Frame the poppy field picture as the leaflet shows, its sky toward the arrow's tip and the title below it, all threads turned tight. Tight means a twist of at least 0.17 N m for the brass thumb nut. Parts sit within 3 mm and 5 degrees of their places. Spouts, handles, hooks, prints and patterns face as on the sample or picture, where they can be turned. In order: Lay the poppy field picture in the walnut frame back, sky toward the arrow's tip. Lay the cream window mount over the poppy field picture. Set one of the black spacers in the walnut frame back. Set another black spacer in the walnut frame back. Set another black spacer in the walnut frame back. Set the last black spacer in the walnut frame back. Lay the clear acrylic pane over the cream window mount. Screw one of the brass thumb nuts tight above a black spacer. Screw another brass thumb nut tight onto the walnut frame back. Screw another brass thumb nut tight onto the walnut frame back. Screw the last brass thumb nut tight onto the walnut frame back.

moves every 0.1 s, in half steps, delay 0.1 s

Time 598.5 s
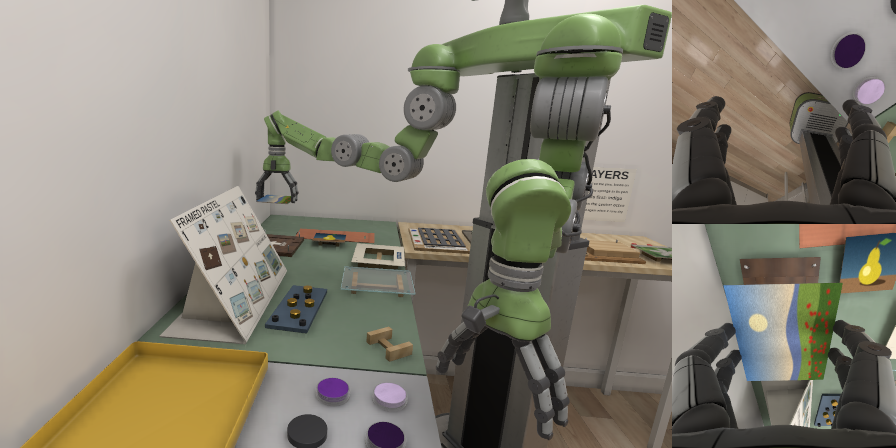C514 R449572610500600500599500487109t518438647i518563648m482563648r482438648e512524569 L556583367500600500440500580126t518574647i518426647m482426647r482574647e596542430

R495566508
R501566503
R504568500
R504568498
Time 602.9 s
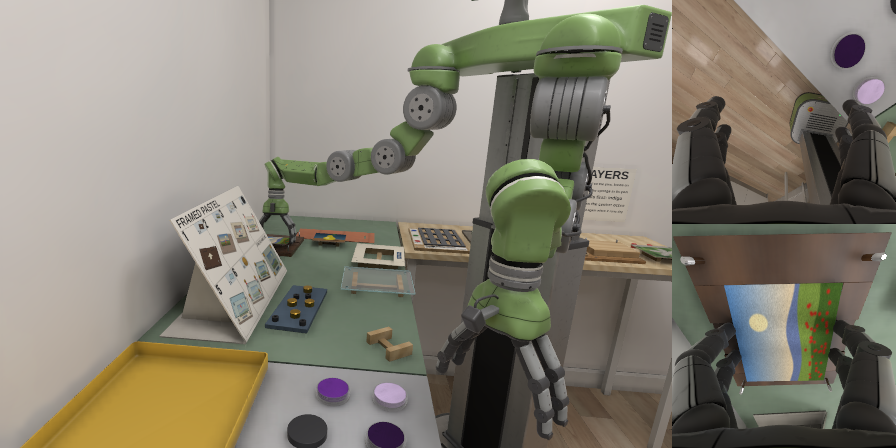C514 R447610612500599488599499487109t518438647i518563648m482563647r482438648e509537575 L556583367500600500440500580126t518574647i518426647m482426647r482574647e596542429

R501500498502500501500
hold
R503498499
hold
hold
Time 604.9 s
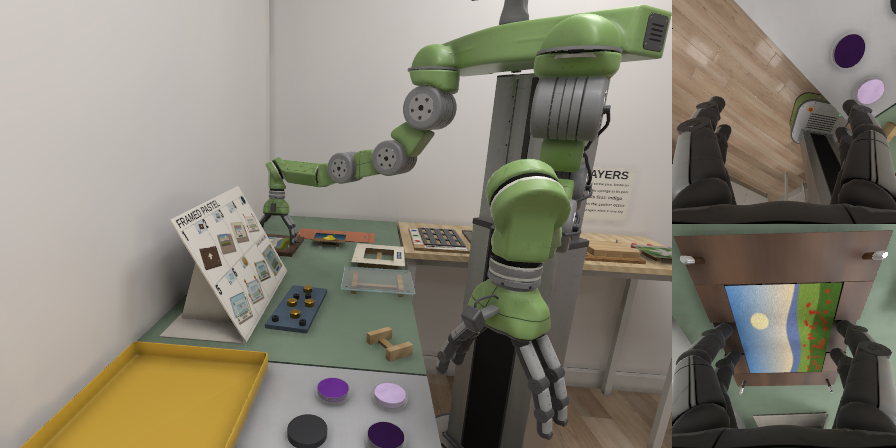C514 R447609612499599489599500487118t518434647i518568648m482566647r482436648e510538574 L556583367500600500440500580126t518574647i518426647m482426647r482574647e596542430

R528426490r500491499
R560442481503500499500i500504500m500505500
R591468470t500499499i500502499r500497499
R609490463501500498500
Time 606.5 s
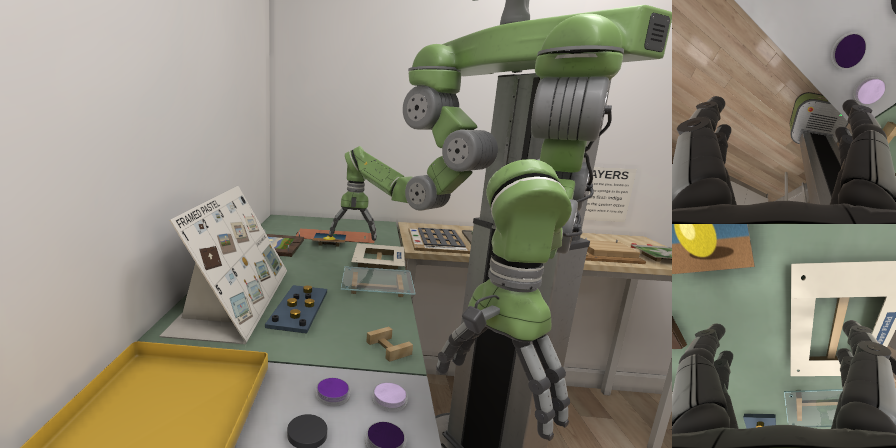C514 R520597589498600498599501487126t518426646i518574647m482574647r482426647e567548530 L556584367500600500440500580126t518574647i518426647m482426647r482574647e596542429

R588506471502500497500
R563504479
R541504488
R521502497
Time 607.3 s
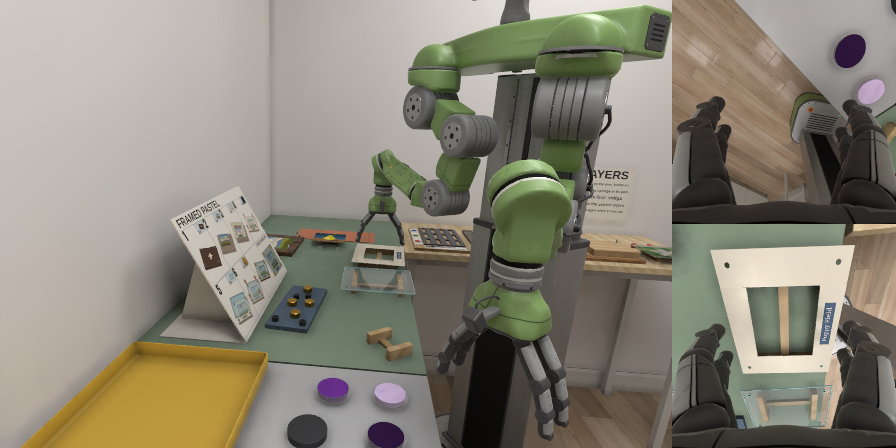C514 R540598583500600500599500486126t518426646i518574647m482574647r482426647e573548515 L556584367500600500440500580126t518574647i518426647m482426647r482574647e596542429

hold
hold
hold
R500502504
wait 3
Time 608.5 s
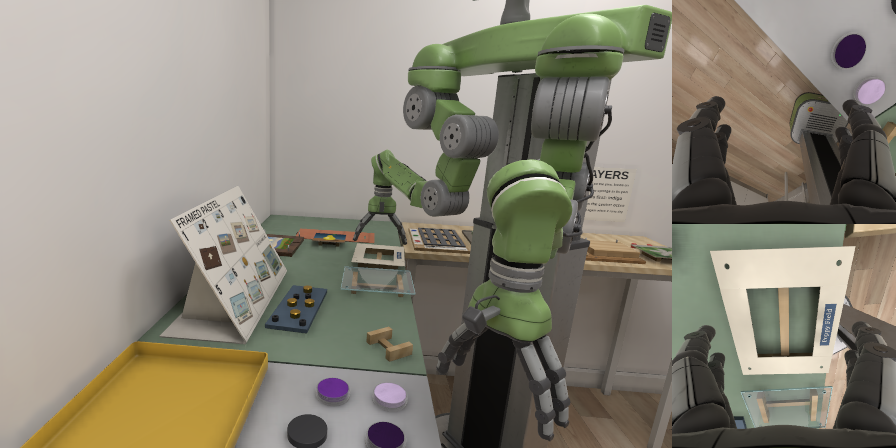C514 R540598583500600500599500486126t518413639i518586640m482586640r482414641e572548515 L556584367500600500440500580126t518574647i518426647m482426647r482574647e596542429

Rt500490491
Rr500495495
hold
hold
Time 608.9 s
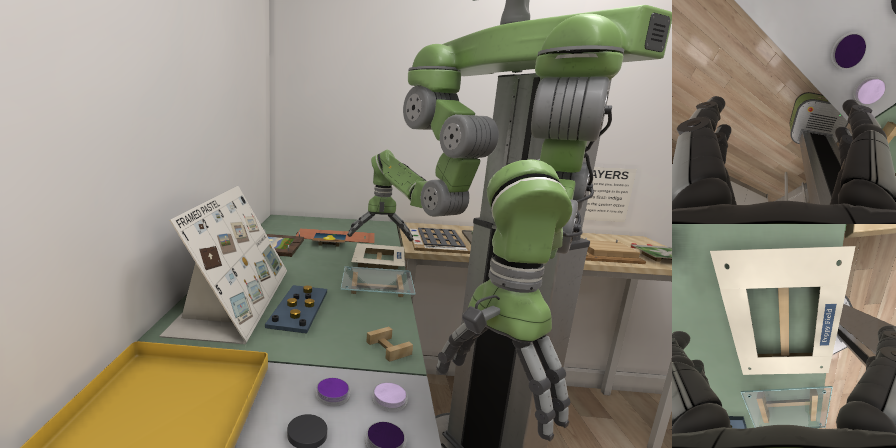C514 R540598583500600500599500486126t518399627i518602629m482602629r482398630e572548515 L556584367500600500440500580126t518574647i518426647m482426647r482574647e596542429

R502516501t500501501i500499501m500498501r500501501
R502532501t500504502i500494504m500494504r500506504
R501546498t500501500i500499500m500499500r500502501
R500548500t500503502i500495503m500496503r500505504
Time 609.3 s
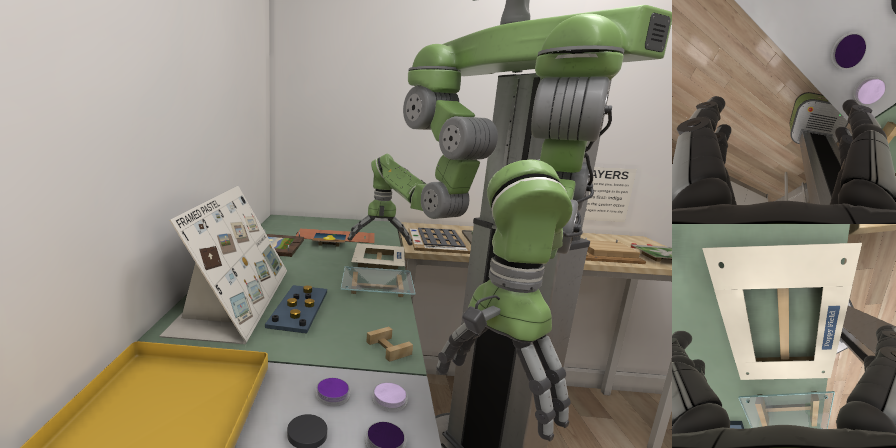C514 R540602583500600500599500486126t518402629i518599631m482598632r482401631e573550515 L556584367500600500440500580126t518574647i518426647m482426647r482574647e596542429

R502544501t500499500i500502499m500502499r500498499
R502536501m500501499r500498499
R502528501502500501500
R502520501m500501499
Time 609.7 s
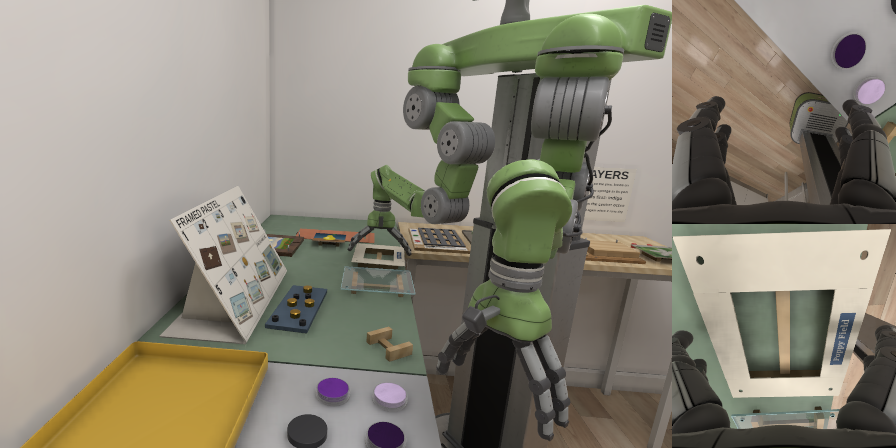C514 R540611583500600499599500486126t518401629i518600631m482599631r482401631e573553514 L556584367500600500440500580126t518574647i518426647m482426647r482574647e596542429

R502512501
R500506500
hold
hold
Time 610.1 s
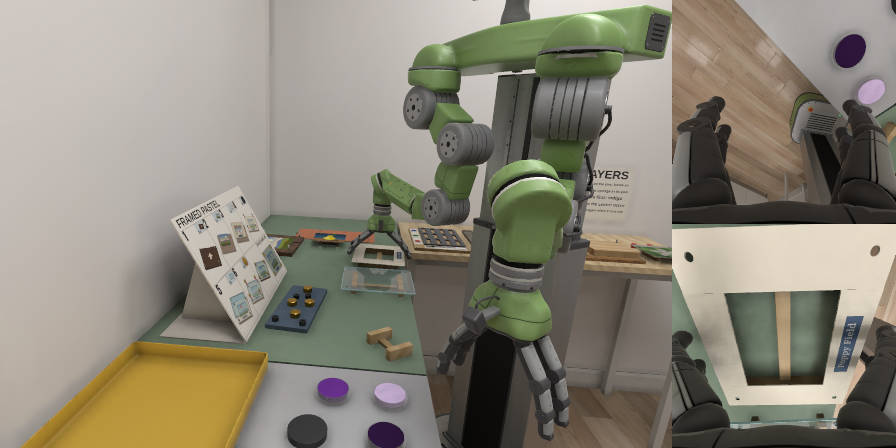C514 R540614583500600500599500486126t518401629i518600630m482600630r482400631e573554513 L556584367500600500440500580126t518574647i518426647m482426647r482574647e596542429

Rt500502501i500499500m500497501r500501500
Rt500508506i500492504m500491505r500508504
Rt500512510i500489507m500487509r500512507
Rt500511509i500488508m500493505r500512508
Rt500499499i500496502m500501499r500500499
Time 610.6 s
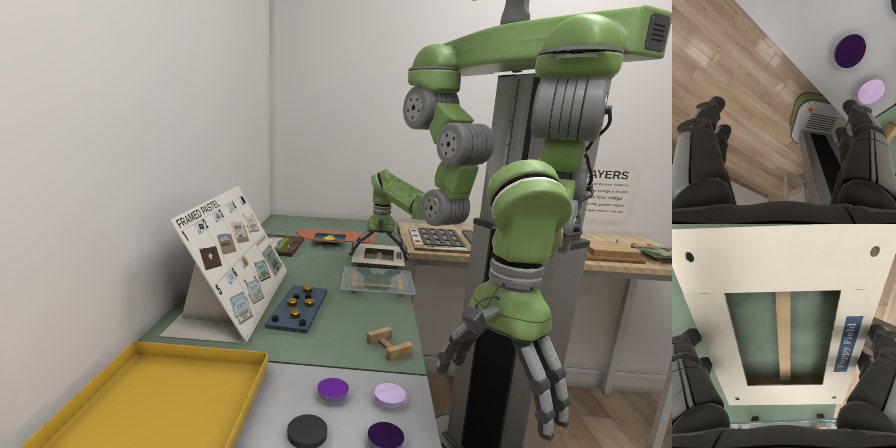C514 R540613583500600500599500486126t518408635i518593635m482592635r482408635e573554513 L556584367500600500440500580126t518574647i518426647m482426647r482574647e596542429

R502502501t500501500i500499500m500498501r500502501
Rt500505502i500494503m500492504r500506503
Rt500507504i500493504m500491505r500509505
hold
hold
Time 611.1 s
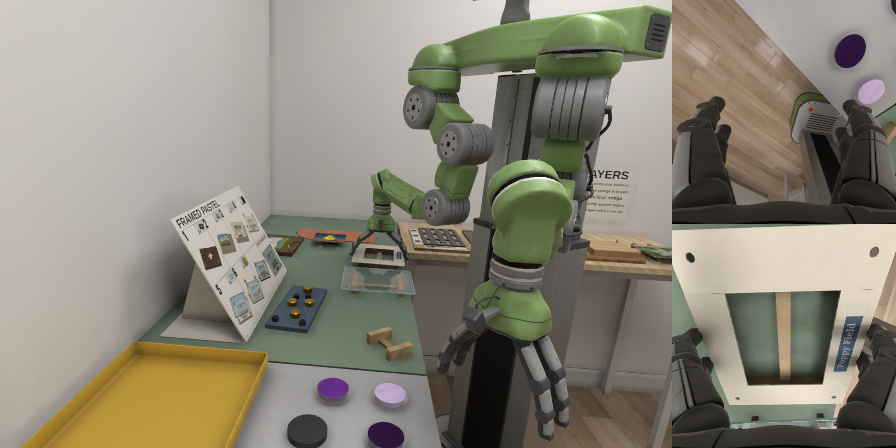C514 R540613583500600500599500486126t518409635i518592635m482592635r482409635e573554514 L556584367500600500440500580126t518574647i518426647m482426647r482574647e596542429

hold
R502484501
R502464501e498500503
R501448503e498500506
R498442503e496496509
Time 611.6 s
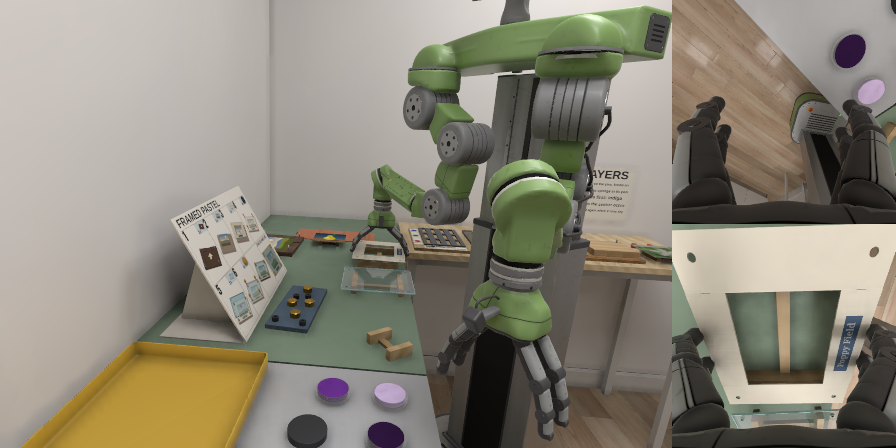C514 R540609583500600500599500486126t518409635i518592635m482592635r482409635e573554514 L556584367500600500440500580126t518574647i518426647m482426647r482574647e596542429

R490442505
R478448508
R453460517
R426472526
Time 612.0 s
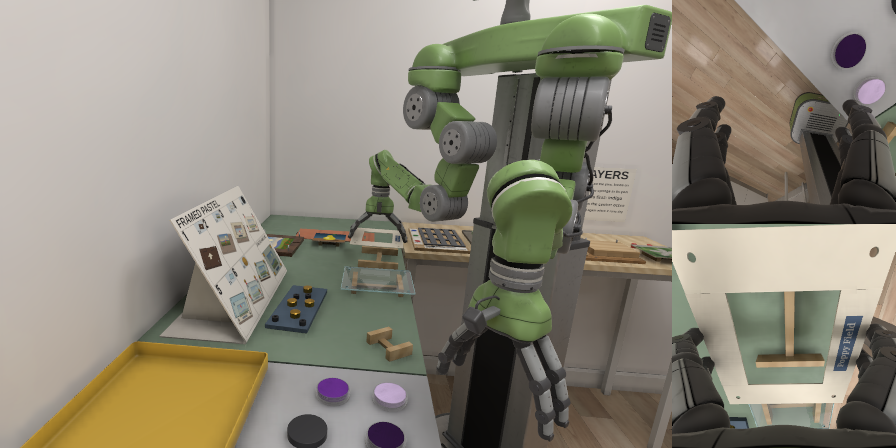C514 R537597584500600500599500486126t518409635i518592635m482592635r482409635e572552517 L556584367500600500440500580126t518574647i518426647m482426647r482574647e596542429

R407486533
R398496537
R392500538
R391500537
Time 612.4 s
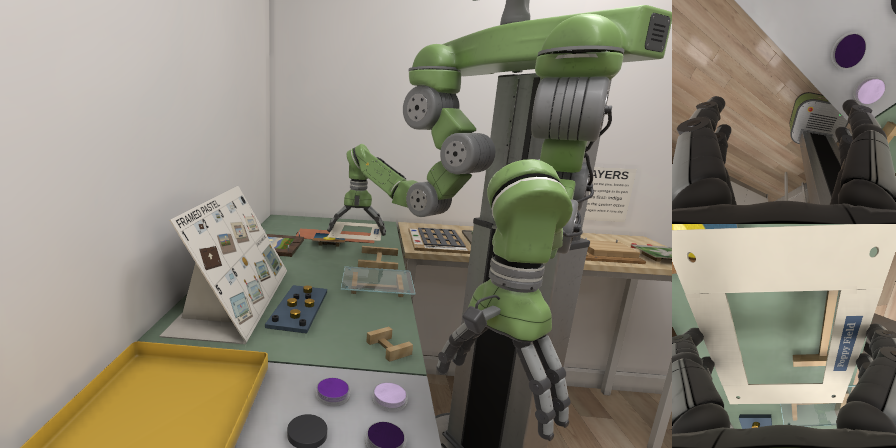C514 R517595590501600500599499486126t518409635i518592635m482592635r482409635e566552531 L556584367500600500440500580126t518574647i518426647m482426647r482574647e596542429

R394498536
R394498536
R394500536
R392500538
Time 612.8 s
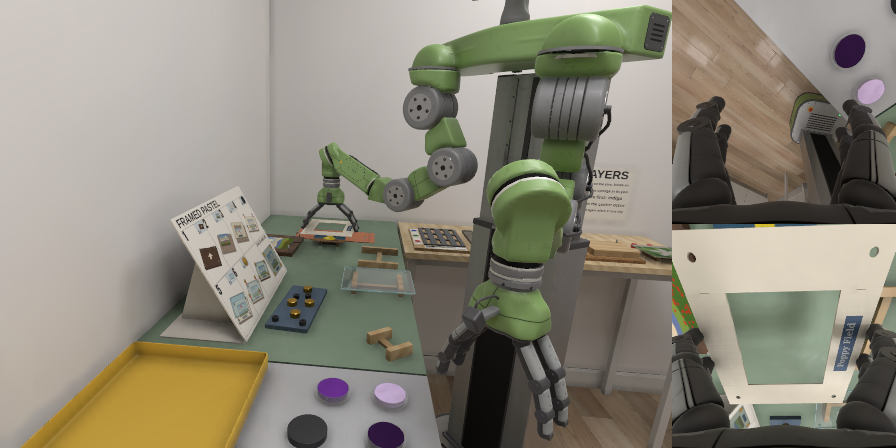C514 R495595597501600500599499486126t518409635i518592635m482592635r482409635e551553546 L556584367500600500440500580126t518574647i518426647m482426647r482574647e596542429

R392498538
R392498538
R395500537
R395500537
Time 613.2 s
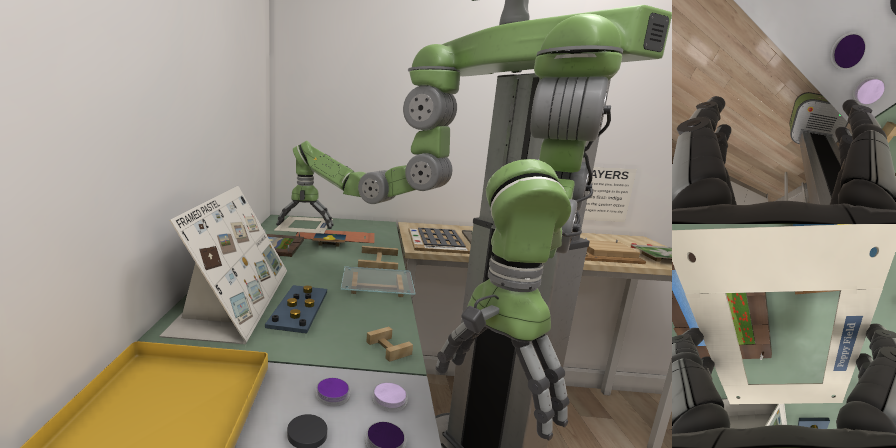C514 R472595604501600499599499486126t518409635i518592635m482592635r482409635e534550558 L556583367500600500440500580126t518574647i518426647m482426647r482574647e596542429

R398504537
R405510534m500491505r500507504
R431528527
R459544516
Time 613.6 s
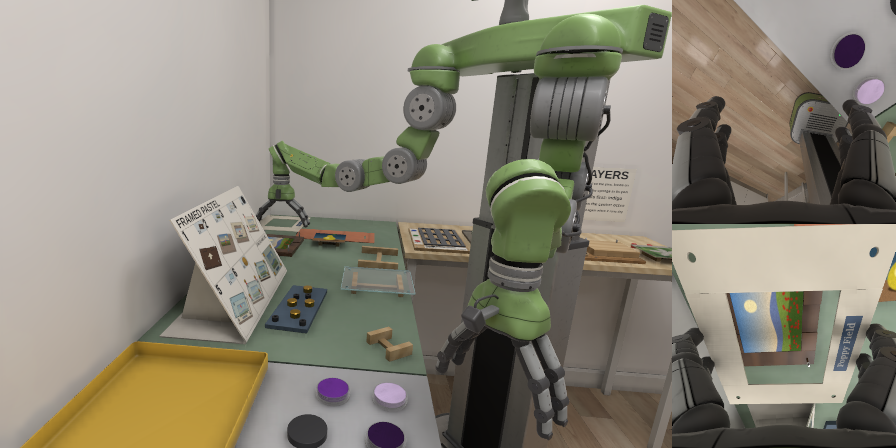C514 R451597611501600499599499486126t518409635i518592635m482592635r482409635e516543568 L556583367500600500440500580126t518574647i518426647m482426647r482574647e596542429

R484544506
R498532503
R504520500
R504510500
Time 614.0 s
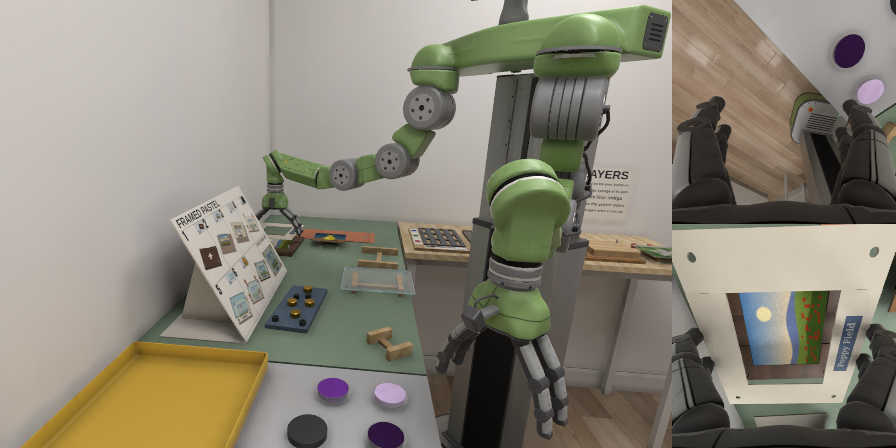C514 R447605612500600500599500486126t518409635i518592635m482592635r482409635e511542570 L556583367500600500440500580126t518574647i518426647m482426647r482574647e596542430

hold
hold
hold
hold
hold
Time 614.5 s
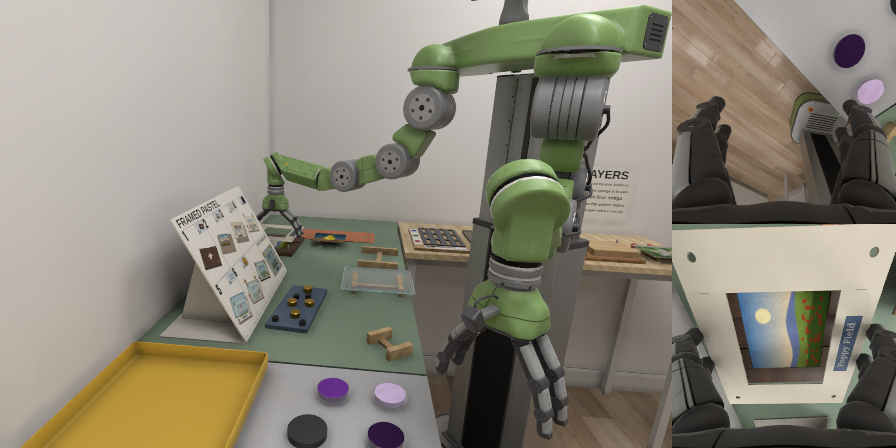C514 R447606612500600500599500486126t518409635i518592635m482592635r482409635e512543570 L556583367500600500440500580126t518574647i518426647m482426647r482574647e596542430

hold
R504496498
R504494498
hold
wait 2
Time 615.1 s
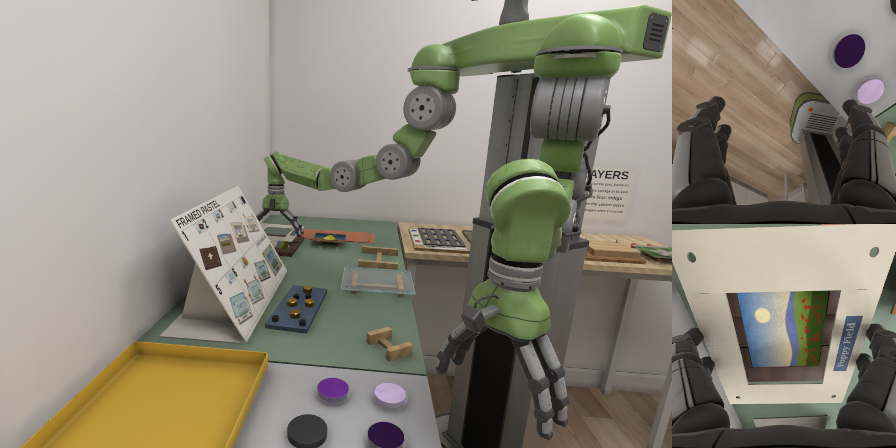C514 R447605612500600500599500486126t518409635i518592635m482592635r482409635e512543569 L556583367500600500440500580126t518574647i518426647m482426647r482574647e596542430

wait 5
R503508499
R504518498
R504520498500498500500
R501516498
R501514498499500502500
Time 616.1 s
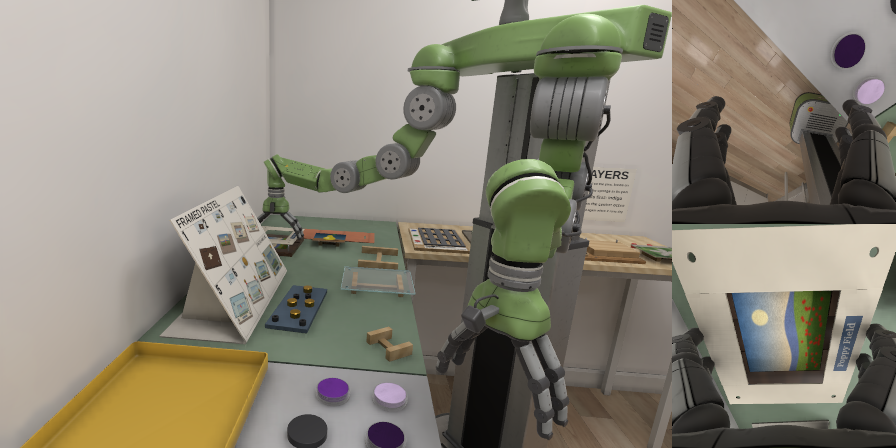C514 R448608612500600500599500487126t518409635i518592635m482592635r482409635e512544569 L556583367500600500440500580126t518574647i518426647m482426647r482574647e596542430

R503514499m500490506r500506504
R502512501
R503514499
R503514499
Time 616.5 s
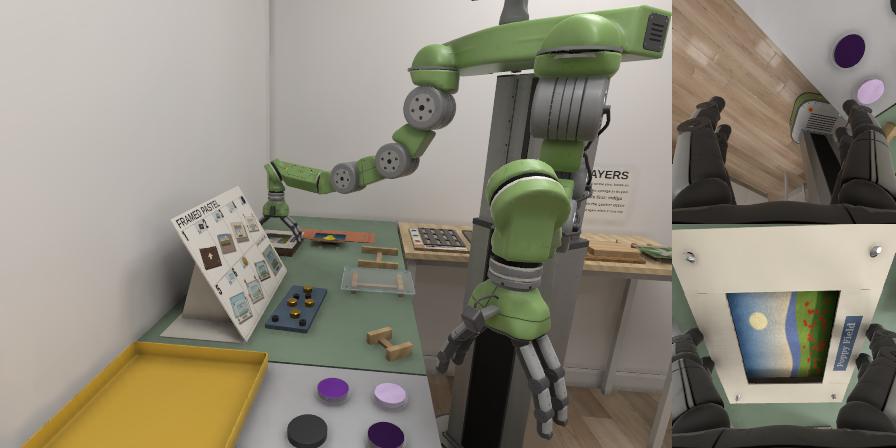C514 R447612612499600499599500487126t518409635i518592635m482591636r482409635e512545570 L556583367500600500440500580126t518574647i518426647m482426647r482574647e596542430

R503514499
R503508499
R503504499
hold
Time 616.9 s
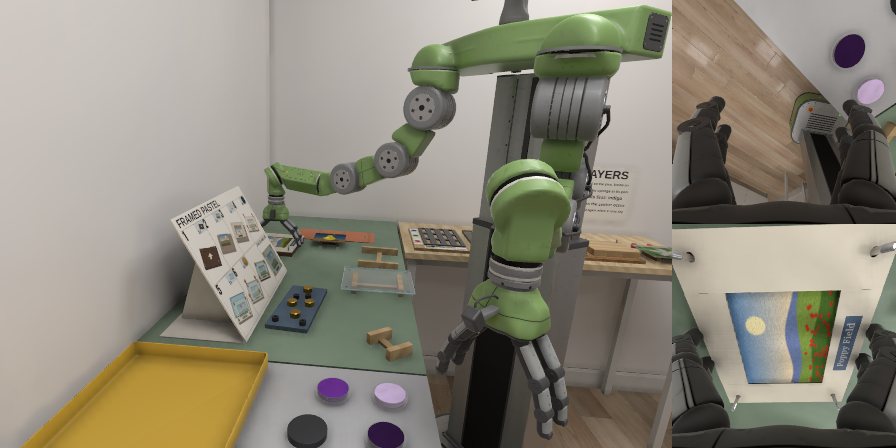C514 R448615612500600499599500487126t518409635i518592635m482591636r482409636e512546570 L556583367500600500440500580126t518574647i518426647m482426647r482574647e596542430

R503498499
hold
hold
R509498494
R518498490
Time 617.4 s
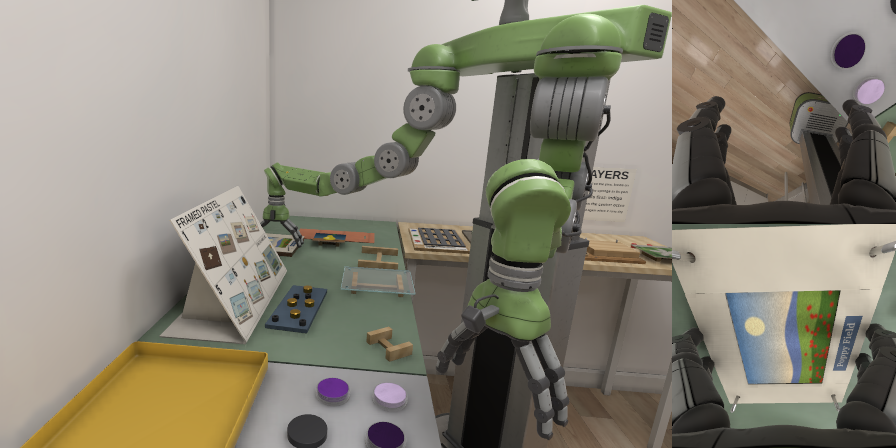C514 R448615612499600499599500487126t518409635i518592635m482591636r482409636e512546570 L556583367500600500440500580126t518574647i518426647m482426647r482574647e596542430

R525498487
R525498487m500492504
R521498490
R517498492
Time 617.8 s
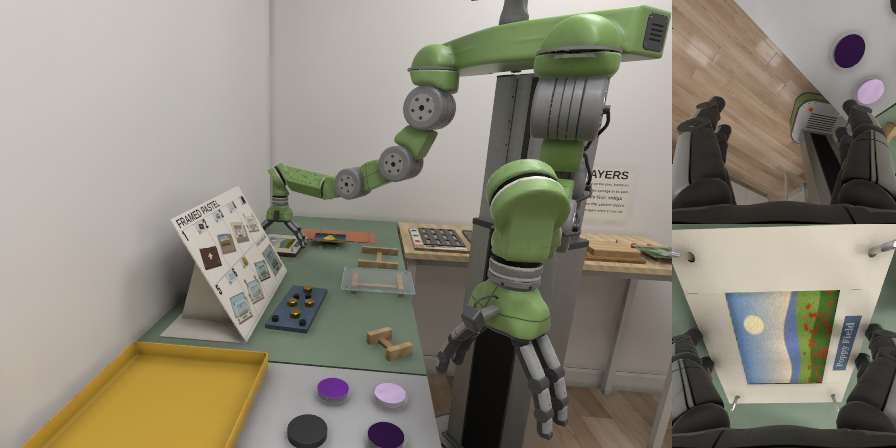C514 R452615610499600499599501487126t518409635i518591636m482591636r482408635e516549567 L556583367500600500440500580126t518574647i518426647m482426647r482574647e596542430

R510498495
R507500497
hold
hold
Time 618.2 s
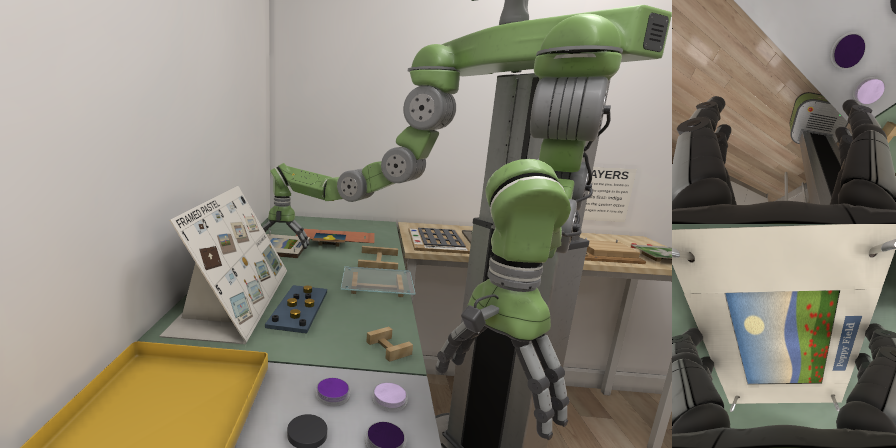C514 R453615609499600499599501487126t518409635i518591636m482591636r482408635e518550566 L556583367500600500440500580126t518574647i518426647m482426647r482574647e596542430

hold
Rt500504502i500496502m500494503r500505502
R503498499t500501501i500499501m500498501r500502501
Rt500499500i500501500m500501500r500499500
Rt500499499i500501499m500501499r500498499
Rt500498498i500502499m500502499r500498499
Rt500497497i500503498m500502498r500497498
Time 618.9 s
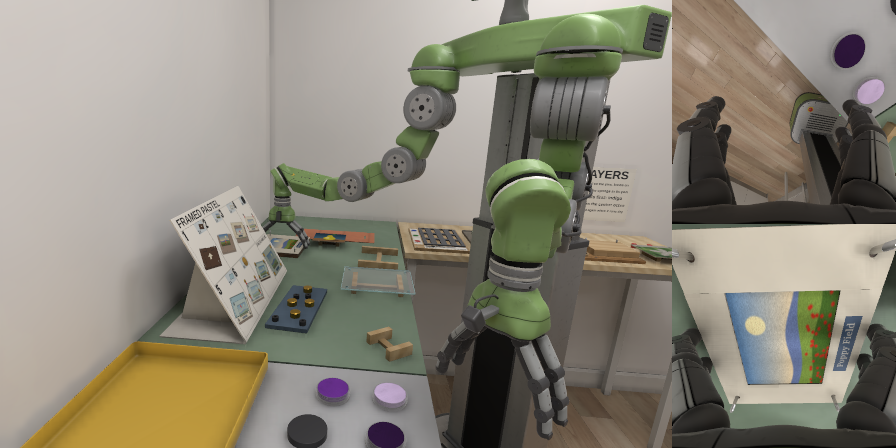C514 R453615609499600499599500487126t518407634i518593635m482593635r482407634e518550566 L556583367500600500440500580126t518574647i518426647m482426647r482574647e596542430

Rt500494495i500507496m500507496r500493496
Rt500496496r500494496
hold
Rr500500499
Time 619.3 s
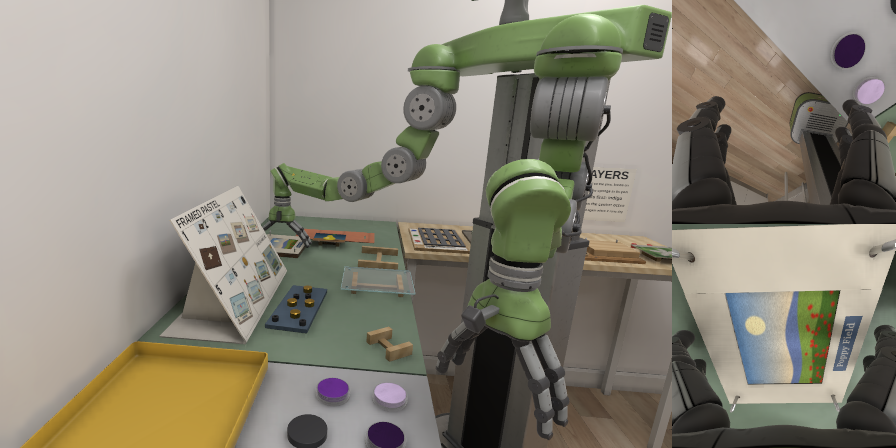C514 R453615609499600499599501487126t518402629i518600631m482600631r482400630e518550566 L556583367500600500440500580126t518574647i518426647m482426647r482574647e596542430

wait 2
R503478499i500499500r500498499
R503456499
R501430498
R501416498
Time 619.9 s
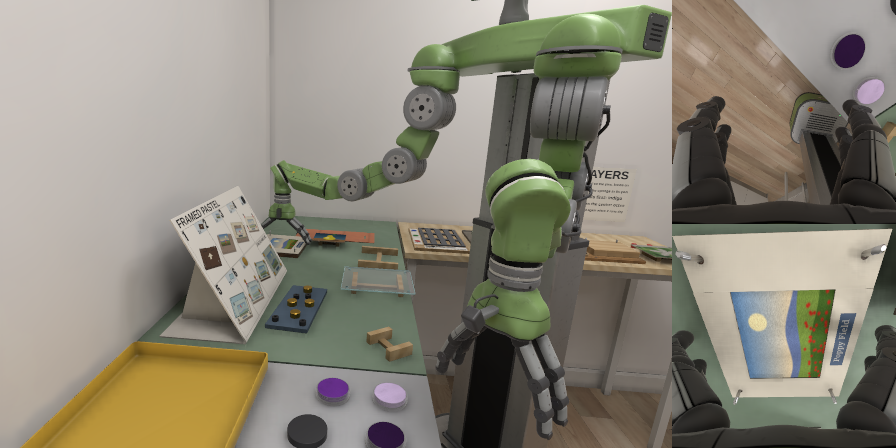C514 R453611609499600499599501487126t518402629i518599631m482600630r482400631e518550566 L556583367500600500440500580126t518574647i518426647m482426647r482574647e596542430

R501406498
R505408496499498497500t500503503i500497502m500498501r500503501
R511414479499494497500t500508508i500491506m500491505r500509505
R519426455498490499500t500511510i500487509m500488508r500513508
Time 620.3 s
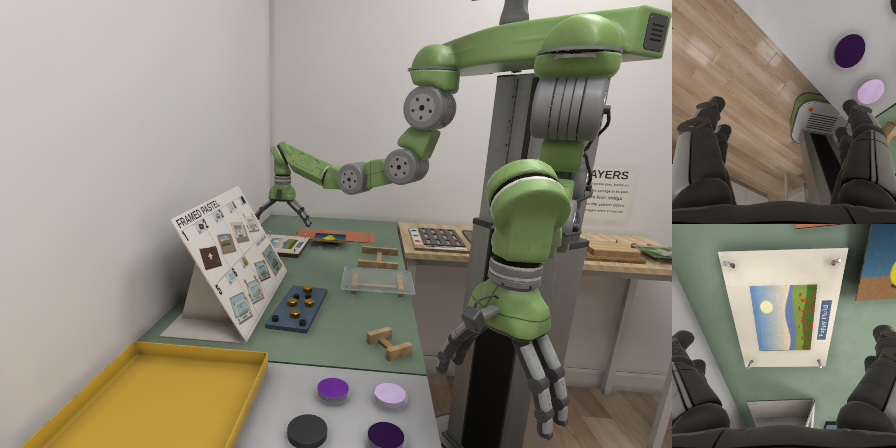C514 R454594609499600500599501487126t518403630i518597632m482599631r482401631e517544566 L556583367500600500440500580126t518574647i518426647m482426647r482574647e596542430

R532454425498486499500t500512509i500489507m500488508r500512508
R542478406498482499500t500514509i500490506m500490507r500511508
R546494396499478497500t500513508i500489507m500488507r500512508
R545498393498476496500t500510505i500488506m500487507r500512507
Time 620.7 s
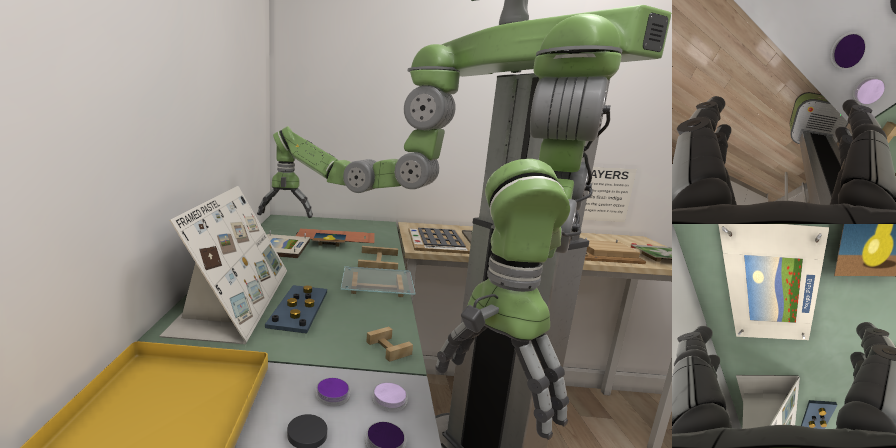C514 R459583595499600500600501496126t518417641i518584640m482586639r482415640e524543559 L556583367500600500440500580126t518574647i518426647m482426647r482574647e596542430

R540502393498476496500t500508502i500488504m500487505r500513504
R538502393497478498500t500506501i500488502m500489503r500513502
R534502391497478498500t500504500i500489501m500490501r500511501
R533500390497478498500t500503500i500488500m500488500r500512500
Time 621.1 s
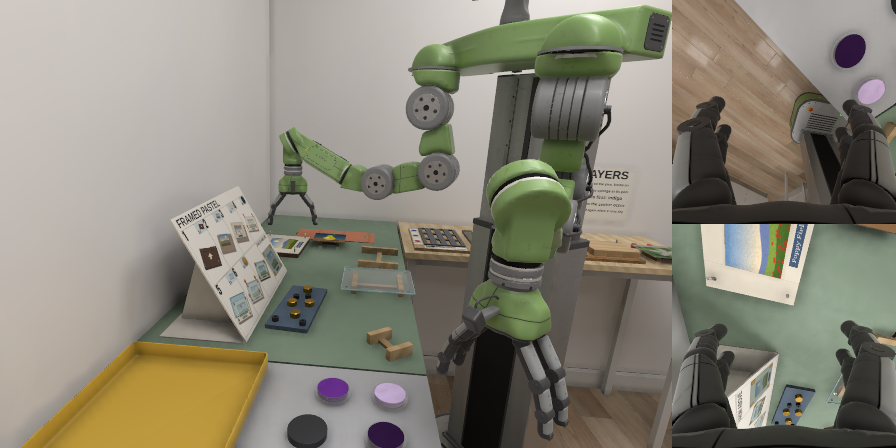C514 R467583574500600499599500512124t518429647i518570646m482571646r482431647e535545547 L556584367500600500440500580126t518574647i518426647m482426647r482574647e596542430

R527502389497478498500t500504500i500488500m500488500r500512500
R522502388497478498500t500508500i500488500m500488500r500512500
R518502388497476498500t500510500i500488500m500488500r500512500
R515500388497476498500t500510500i500488500m500488500r500512500
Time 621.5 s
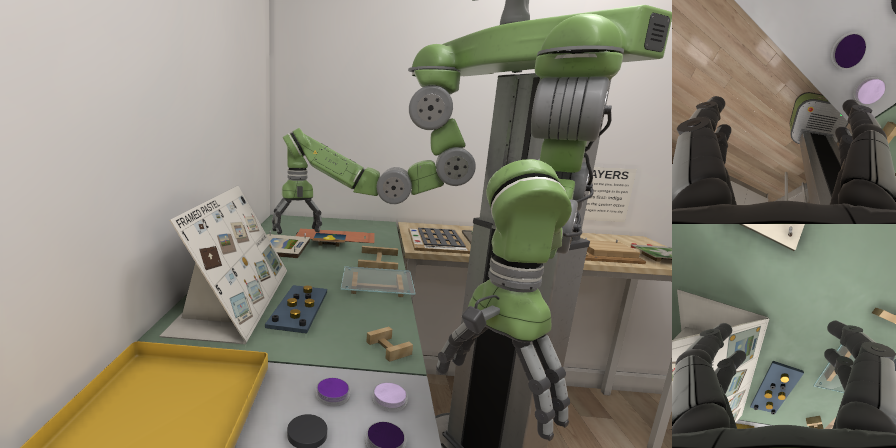C514 R473583551501600499596499528104t518435647i518555647m482557646r482445647e544545539 L556584367500600500440500580126t518574647i518426647m482426647r482574647e596542430

R510500388497478498500t500509500i500488500m500488500r500512500
R509500387497478498500t500509500i500488500m500488500r500512500
R506502387497478498500t500509500i500488500m500488500r500512500
R503502388497478498500t500510500i500488500m500488500r500512500
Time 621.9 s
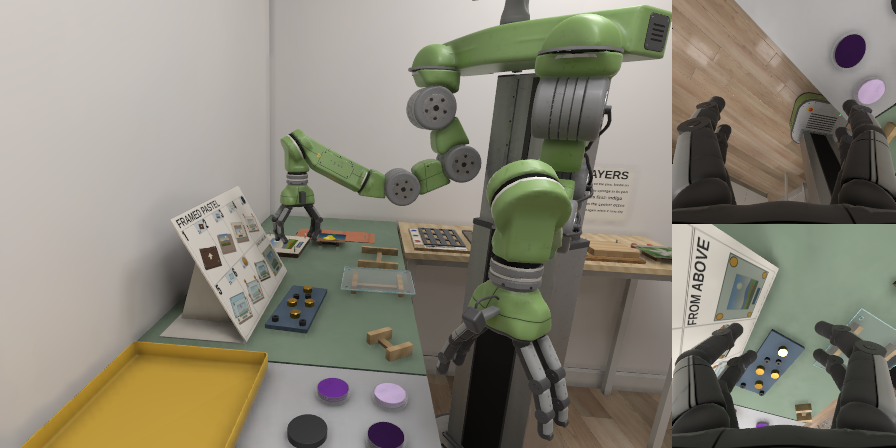C514 R475583528503600498590498543077t518448647i518541647m482542647r482459647e546545535 L556584367500600500440500580126t518574647i518426647m482426647r482574647e596542430

R500500388496478500500t500510500i500488500m500488500r500512500
R499500387496478500500t500510500i500488500m500488500r500512500
R497500386496478500500t500511500i500495500m500489500r500505500
R495500390496478500500t500512500i500495500m500495500r500505500
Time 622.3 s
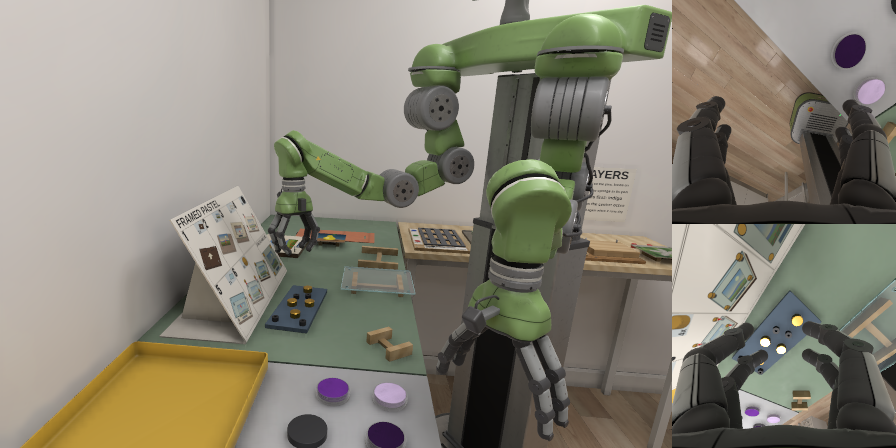C514 R475583504504600497582498557050t518460647i518527647m482528647r482473647e542546529 L556584367500600500440500580126t518574647i518426647m482426647r482574647e596542430

R492498390496478500500t500513500i500497500m500496500r500503500
R490498389496478500500t500503500
R488502390497478501500t500507498i500487497m500487497r500513497
R489508395497480501500t500503500i500499500m500499500r500501500
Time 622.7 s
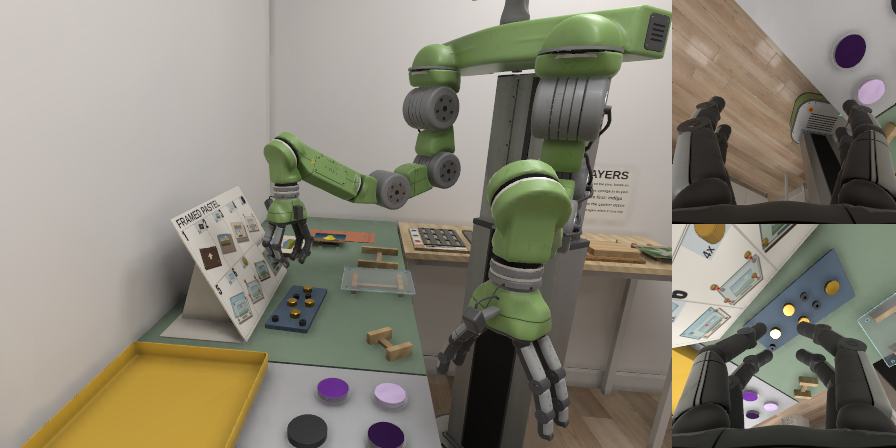C514 R474583481506600496573498569032t518474647i518522647m482522647r482478647e534545520 L556584367500600500440500580126t518574647i518426647m482426647r482574647e596542430

R490524420496484502500t500506499i500495499m500495499r500505499
R493544448496488502500t500502500i500505501m500505501r500495501
R498558477m500504501
R500560493497498501500
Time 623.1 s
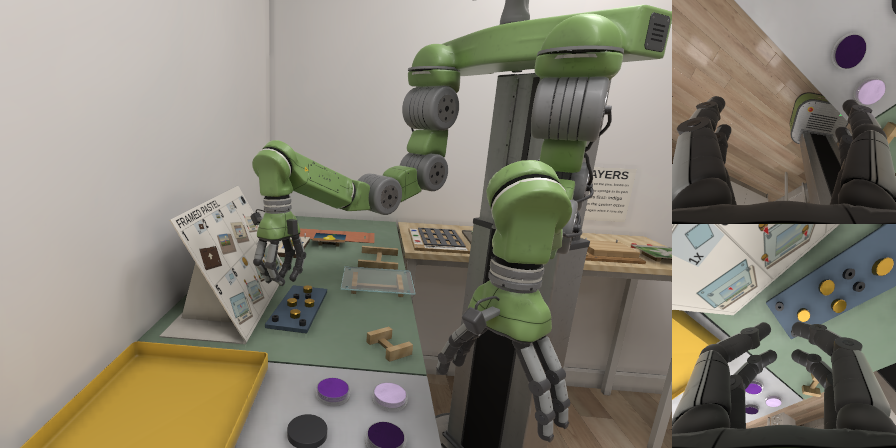C514 R472588464506600496564499577023t518479646i518517646m482517646r482483646e528547510 L556584367500600500440500580126t518574647i518426647m482426647r482574647e596542430

R501550503
R501532503
R501518503
R501508503
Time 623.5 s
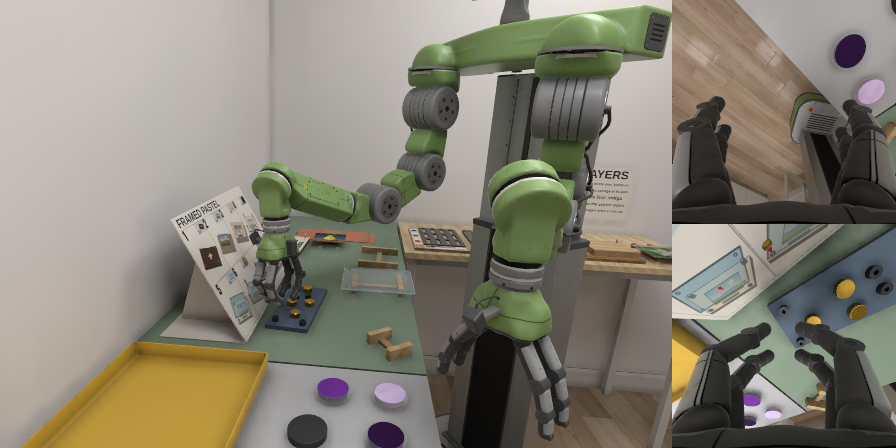C514 R472598463506600496563500578026t518479646i518520646m482520647r482480646e529553511 L556584367500600500440500580126t518574647i518426647m482426647r482574647e596542430

R501502503
hold
hold
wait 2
R501500503
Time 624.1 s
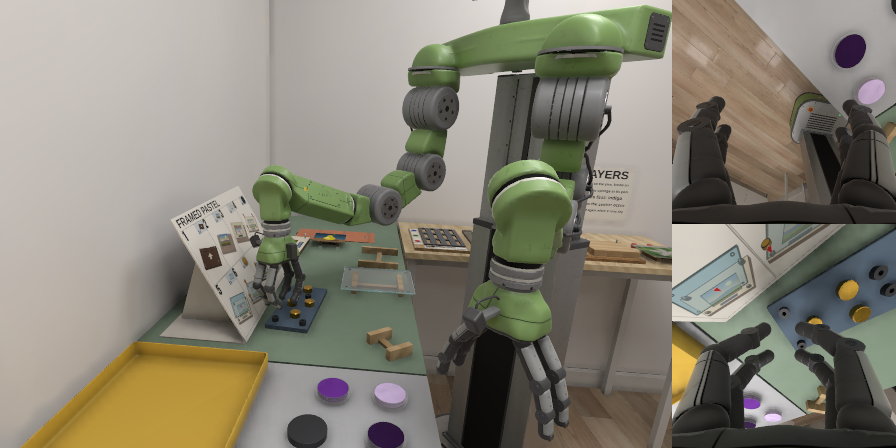C514 R472600463506600495563500578026t518479646i518520646m482521647r482480646e529553511 L556584367500600500440500580126t518574647i518426647m482426647r482574647e596542430

R500502504
R500500504
hold
hold
hold
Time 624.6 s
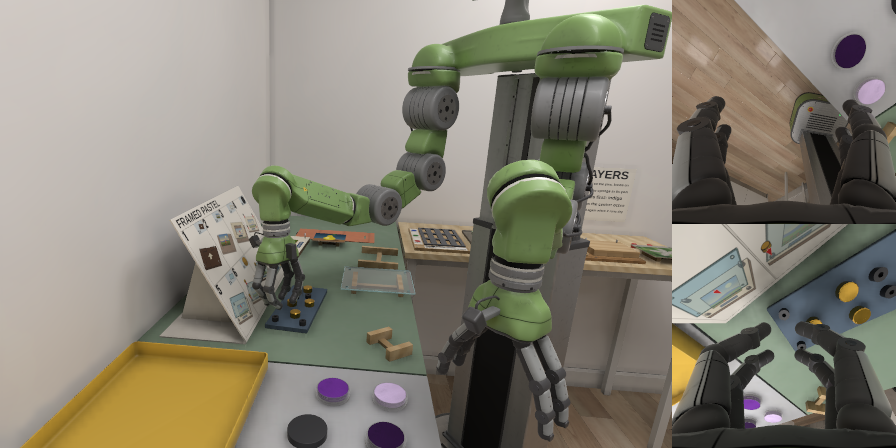C514 R472600463506600495563500578026t518479646i518520646m482521647r482480646e529554511 L556584367500600500440500580126t518574647i518426647m482426647r482574647e596542430

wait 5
R502516501
R502534501
R502540501
R501536503
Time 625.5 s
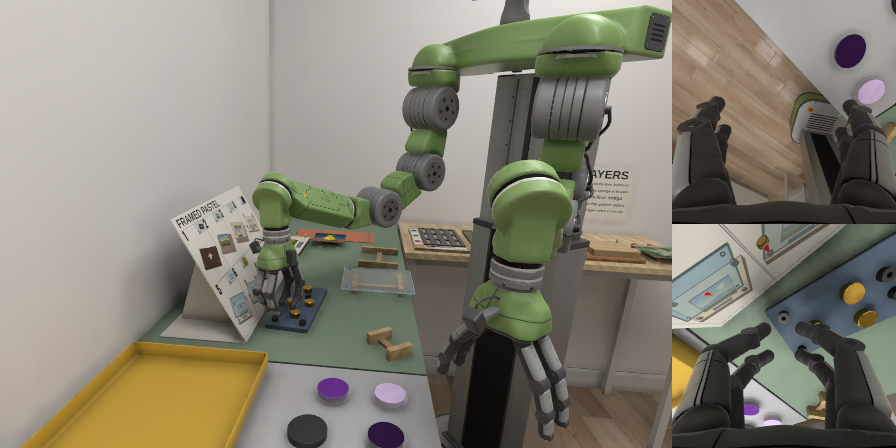C514 R472605463506600496563500578026t518479646i518521646m482521647r482480646e529555511 L556584367500600500440500580126t518574647i518426647m482426647r482574647e596542430

R501530503
R502522501
R502512501
R502508501
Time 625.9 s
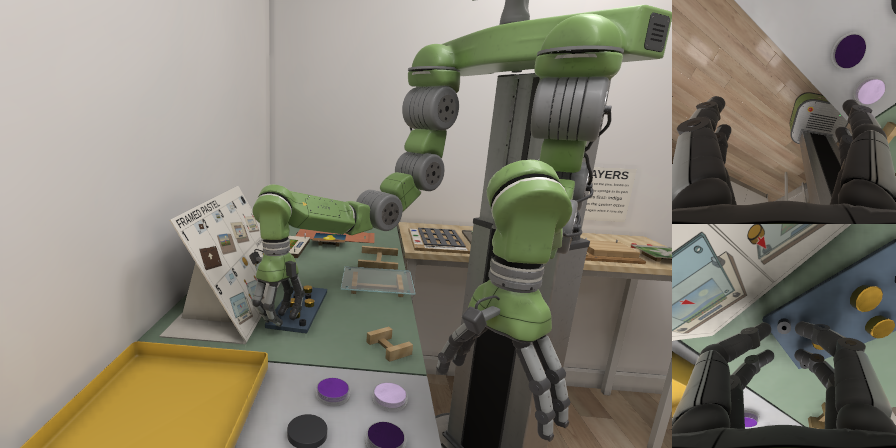C514 R472610463506600495563500578026t518479646i518521646m482521647r482480646e530557511 L556584367500600500440500580126t518574647i518426647m482426647r482574647e596542430

R501502503
hold
Rt500501500i500498500m500497500r500502500
Rt500507500i500493500m500492500r500508500
Rt500511500i500490500m500490500r500510500
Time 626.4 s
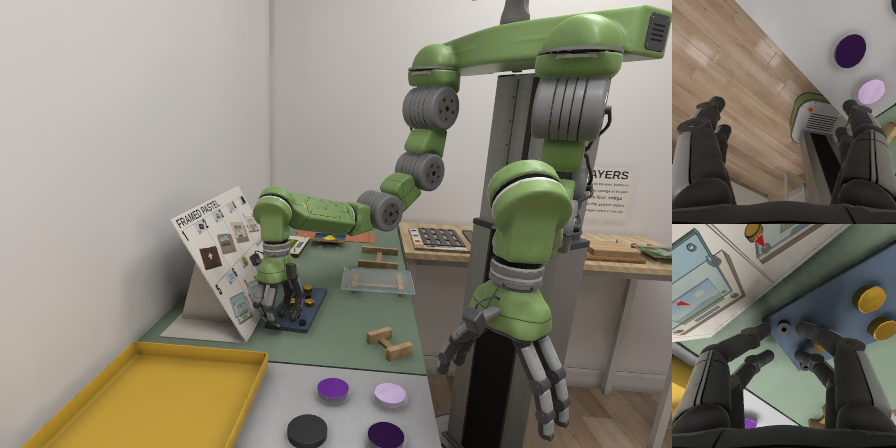C514 R472611463506600495563500578026t518479646i518520646m482520647r482480646e530558512 L556584367500600500440500580126t518574647i518426647m482426647r482574647e596542430

Ri500496500m500495500r500505500
Rt500504500i500496500m500495500r500505500
Rt500501499i500495498m500496498r500503498
Rt500504497i500490496m500491496r500508496
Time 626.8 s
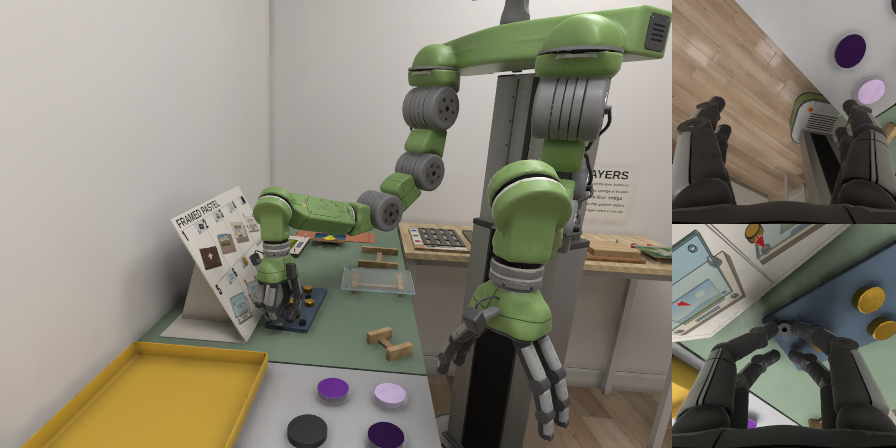C514 R472611463506600495563500578012t518487647i518515647m482512647r482488647e530558512 L556584367500600500440500580126t518574647i518426647m482426647r482574647e596542430

Rt500505497i500489496m500492496r500507496
Rt500507498m500493498r500506498
hold
Rt500507498
